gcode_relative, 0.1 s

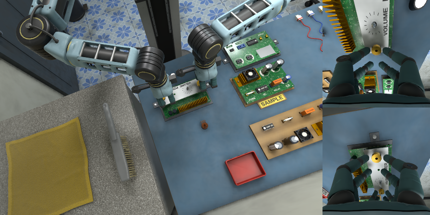R 466 -57 56, -1 9 -100, -100 -3 0, 30, tips 18 -23 131, 19 23 131, -19 19 130, -19 -19 130. L 443 90 56, -1 8 -100, -100 -4 1, 25, tips 19 21 130, 19 -20 131, -19 -14 129, -19 14 129. Base. Camera 731 -40 660, -35 -7 -93, 19 97 -14

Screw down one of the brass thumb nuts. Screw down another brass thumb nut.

T1 G91 G1 X-3.2 Y-1.9 Z-0.1 A-0.1 B0.0 C12.4 S29.2
T2 G91 G1 X-3.5 Y-1.9 Z-0.1 A0.2 B0.0 C12.2 S27.2
